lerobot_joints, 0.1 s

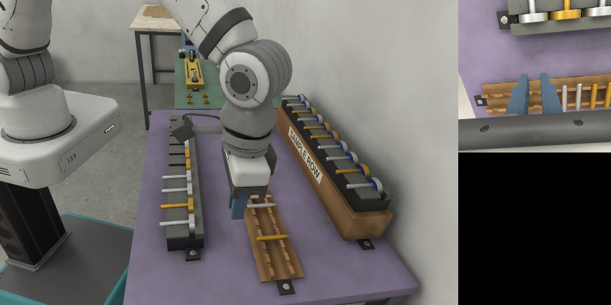R joints 17 35 93 0 54 -40, 605 -166 70, -2 0 -100, -39 92 1, 14. Torso joints 433. Camera 653 -493 404, -17 81 -57, 97 25 7
{"j1.pos": 16.9, "j2.pos": 34.8, "j3.pos": 93.1, "j4.pos": -0.3, "j5.pos": 53.5, "j6.pos": -39.9, "grip.pos": 13, "t1.pos": 432.9}

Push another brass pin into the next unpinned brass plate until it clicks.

{"j1.pos": 17.3, "j2.pos": 39.4, "j3.pos": 86.3, "j4.pos": 0.1, "j5.pos": 54.9, "j6.pos": -40.5, "grip.pos": 13, "t1.pos": 432.9}
